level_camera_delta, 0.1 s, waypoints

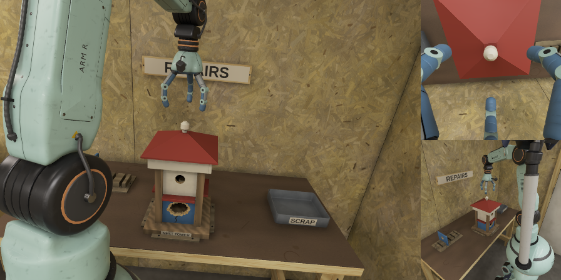R -61 179 742, 1 100 0, -80 0 59, 106, tips 0 -64 147, 52 30 147, -52 30 147. Base. Camera 610, 3 37 93, 100 -9 0

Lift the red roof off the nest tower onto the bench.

R501519500500521500485t500508500i493496500m507496500 B500500500
